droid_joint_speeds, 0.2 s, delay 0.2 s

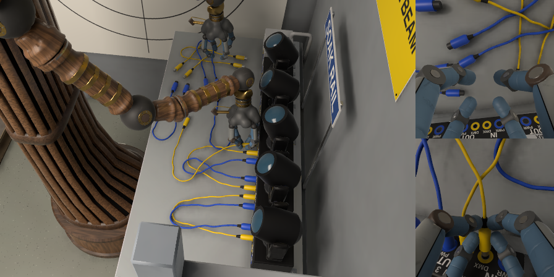R joints 2 32 -52 62 5 -93 -1, 690 -54 71, 12 -35 -93, 73 67 -16, 19, tips 0 -17 177, 17 0 177, 2 22 177, -22 -1 177. L joints 87 39 -105 109 37 -91 -29, 545 353 158, 9 -2 -100, -58 82 -7, 43, tips 0 32 179, 31 0 178, 0 -31 178, -31 0 179. Torso joints 655. Base. Camera 632 -955 1391, -5 57 -82, 99 12 2

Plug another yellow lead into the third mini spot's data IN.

[-0.03, 0.05, 0.02, -0.09, 0.03, 0.04, -0.01, 0.98, 0.000, 0.000, 0.000, 0.000, 0.000, 0.000, 0.000, 0.000, 0.005, 0.000, 0.007, 0.000, -0.01, 0.00, 0.00, -0.01, 0.00, 0.00, 0.00, 0.78, 0.000, 0.000, 0.000, 0.000, 0.000, 0.000, 0.000, 0.000, 0.000, 0.000, 0.000, 0.000, 0.000, 0.000, 0.000, 0.00]
